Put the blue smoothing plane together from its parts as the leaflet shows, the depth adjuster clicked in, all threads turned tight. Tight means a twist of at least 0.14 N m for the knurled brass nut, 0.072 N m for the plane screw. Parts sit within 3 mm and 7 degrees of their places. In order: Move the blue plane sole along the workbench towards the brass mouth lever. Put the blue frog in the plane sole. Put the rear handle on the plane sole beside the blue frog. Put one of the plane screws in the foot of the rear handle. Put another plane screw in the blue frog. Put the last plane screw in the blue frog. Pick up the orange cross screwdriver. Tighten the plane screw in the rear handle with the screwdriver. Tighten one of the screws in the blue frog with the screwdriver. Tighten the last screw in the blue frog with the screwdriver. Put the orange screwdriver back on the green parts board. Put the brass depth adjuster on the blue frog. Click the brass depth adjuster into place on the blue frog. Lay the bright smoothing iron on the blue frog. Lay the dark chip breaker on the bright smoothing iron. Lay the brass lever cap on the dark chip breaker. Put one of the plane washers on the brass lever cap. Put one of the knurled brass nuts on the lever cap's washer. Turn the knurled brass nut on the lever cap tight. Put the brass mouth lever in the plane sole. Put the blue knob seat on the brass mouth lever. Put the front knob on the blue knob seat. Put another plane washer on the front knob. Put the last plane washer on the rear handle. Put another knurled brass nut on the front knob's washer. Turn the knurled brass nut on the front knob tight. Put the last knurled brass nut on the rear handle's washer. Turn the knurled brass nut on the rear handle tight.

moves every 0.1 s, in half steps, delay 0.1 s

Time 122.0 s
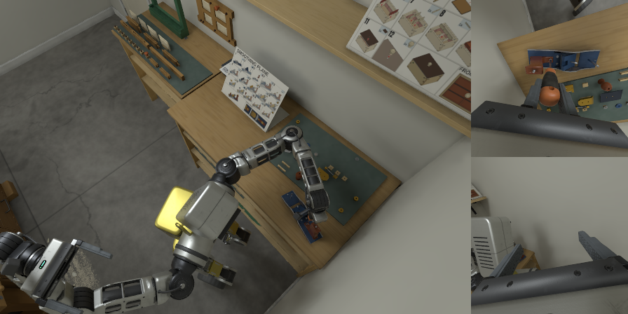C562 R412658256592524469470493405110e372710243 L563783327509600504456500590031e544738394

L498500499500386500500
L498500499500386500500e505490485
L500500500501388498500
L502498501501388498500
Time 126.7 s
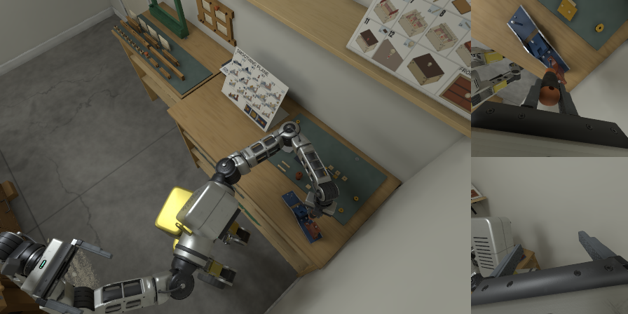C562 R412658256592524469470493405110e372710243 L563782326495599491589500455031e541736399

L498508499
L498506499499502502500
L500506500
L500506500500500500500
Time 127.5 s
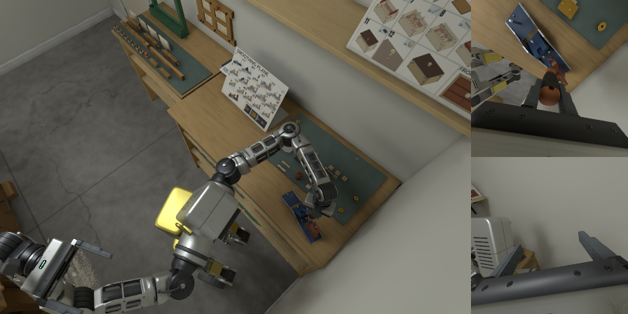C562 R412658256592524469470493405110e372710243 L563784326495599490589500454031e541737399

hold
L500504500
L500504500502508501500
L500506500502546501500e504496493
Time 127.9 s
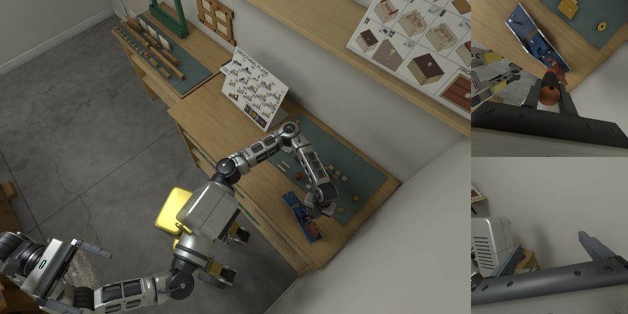C562 R412658256592524469470493405110e372710243 L563784326495599490588500452031e541737399

L500508500502588501500
L500508500502608501500
L500508503500612500500
L500508503500612500500
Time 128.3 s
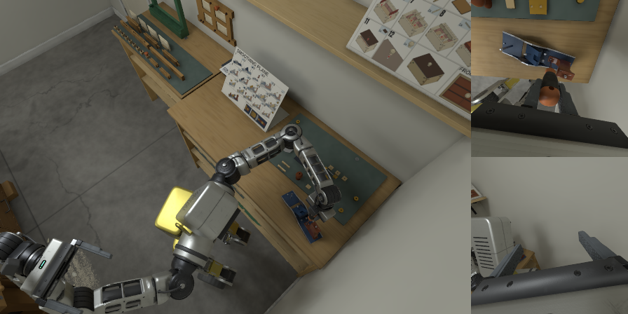C562 R412658256592524469470493405110e372710243 L563784326490599497534501406031e543737395

L500508503500612500500
L502508501500612500500e509502481
L503508503500608500500e505498488
L502508501500584500500
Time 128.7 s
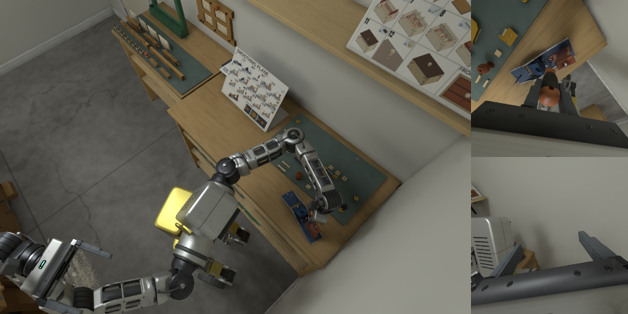C562 R412658256592524469470493405110e372710243 L563784327490599506454501411031e545737391

L502508501500560500500
L502506501500548500500
L502508501500546500500
L502508501500546500500
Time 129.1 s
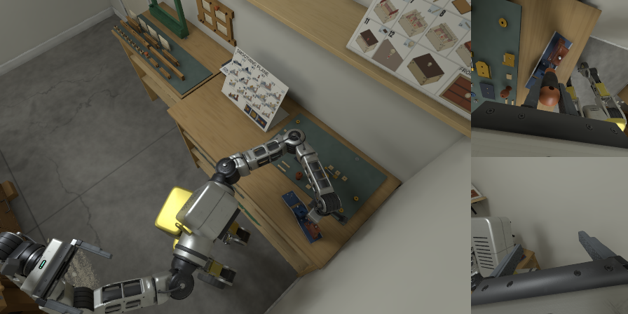C562 R412658256592524469470493405110e372710243 L563784327493599509423500436031e545738390

L502508501500546500500
L503508500500544500500
L503508500500544500500
L502506501500546500500
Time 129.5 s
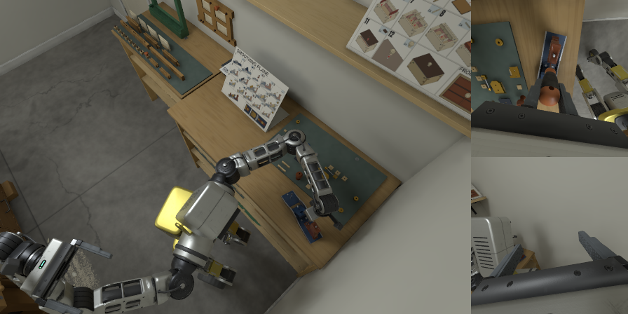C562 R412658256592524469470493405110e372710243 L563784327496599511406500465031e545738390

L502506501498546499500
L502506501498546499500
L501506498500546500500
L501506498500546500500e498496506
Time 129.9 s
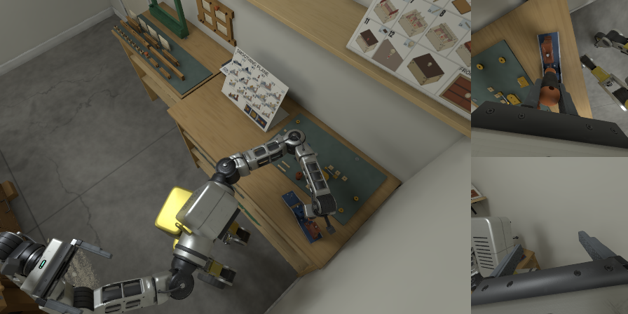C562 R412658256592524469470493405110e372710243 L563784327500599511400500498031e545738390

L503506500500546500500
L502506501500544500500
L502506501498544499500
L502506501498546499500
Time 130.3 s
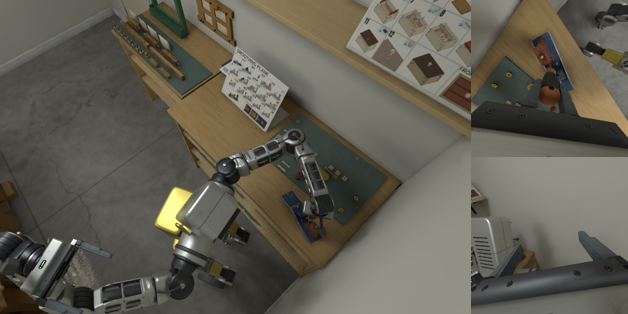C562 R412658256592524469470493405110e372710243 L563784327504599510405501531031e545738391

L503506500500546500500
L501506498500546500500
L501506498500544500500
L503506500500544500500
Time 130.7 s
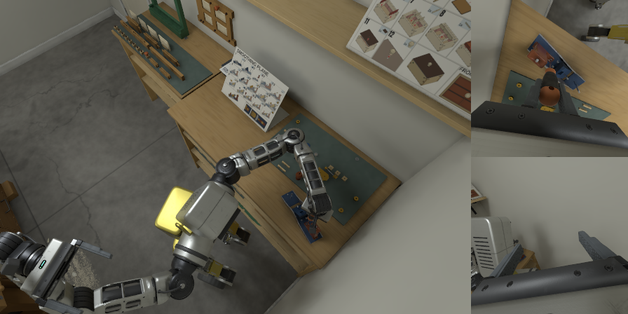C562 R412658256592524469470493405110e372710243 L563784327507599509421500561031e545738392

L503506500500546500500
L503506500500546500500
L502506501500546500500
L502506501498546499500
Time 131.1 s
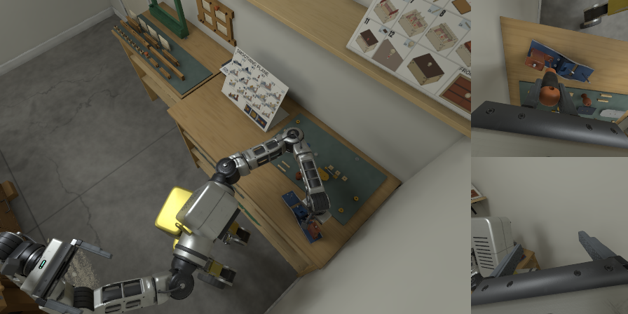C562 R412658256592524469470493405110e372710243 L564784327509599506446500584031e544739394

L500506500500544500500
L501506498500544500500e496498507
L501506498500546500500
L503506500499546502500
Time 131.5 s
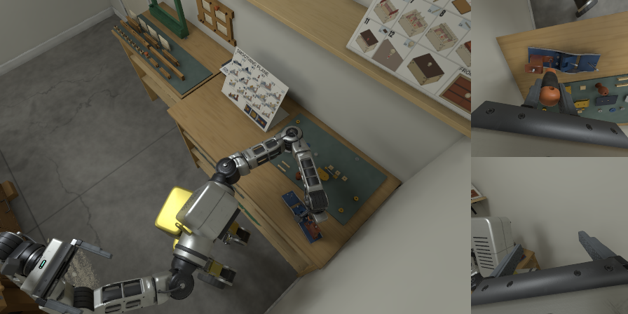C562 R412658256592524469470493405110e372710243 L564784327511599502476500597031e543739395

L503506500499546502500
L500506500500546500500
L500506500500546500500
L501506498500546500500
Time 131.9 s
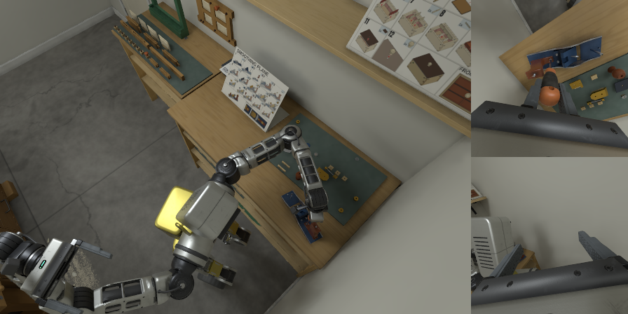C562 R412658256592524469470493405110e372710243 L564784327511599499509500600031e542740397

L501506498500546500500
L500506500500548500500
L500506500500544500500
L500506500500528500500
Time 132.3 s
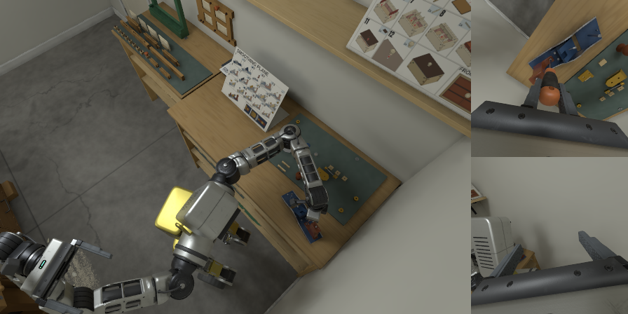C562 R412658256592524469470493405110e372710243 L564784326510599495540500591031e542741399

L500506500500512500500
L500500500500498500500
hold
hold
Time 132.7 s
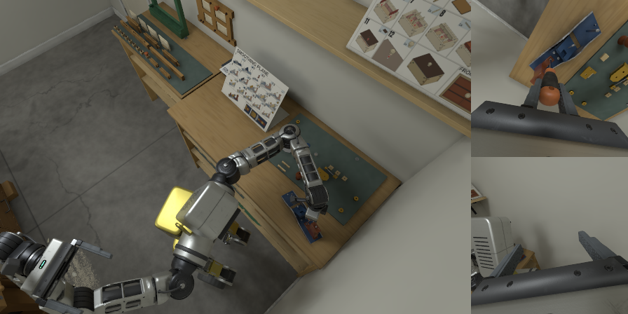C562 R412658256592524469470493405110e372710243 L564784326510599495542501591031e542741399

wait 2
L501504498
L501506498500504500500
L500506500500516500500
L502508501499530502500
